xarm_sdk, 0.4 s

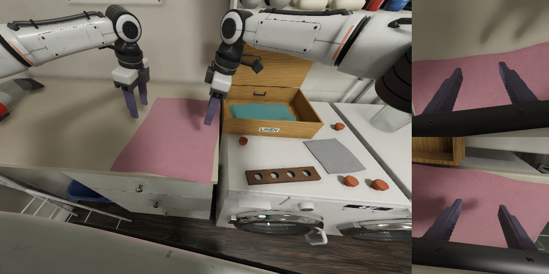R 532 73 156, -1 23 -97, -100 -4 0, 70. L 519 342 156, -1 22 -97, 100 4 0, 70. Base. Camera 146 14 482, 64 12 -76, 18 -98 0
right.set_servo_cartesian([531.7, 73.1, 156.4, 179.9, 13.1, -87.8])
right.set_gripper_position(462)
left.set_servo_cartesian([519.4, 342.3, 156.2, -179.8, -12.9, 92.4])
left.set_gripper_position(464)
base.move(0.0, 0.0, 0.0)

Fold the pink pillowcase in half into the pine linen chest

right.set_servo_cartesian([531.5, 72.3, 114.3, 180.0, 13.1, -87.2])
left.set_servo_cartesian([517.5, 342.1, 114.3, -179.8, -12.9, 92.5])
base.move(0.0, 0.1, 0.0)
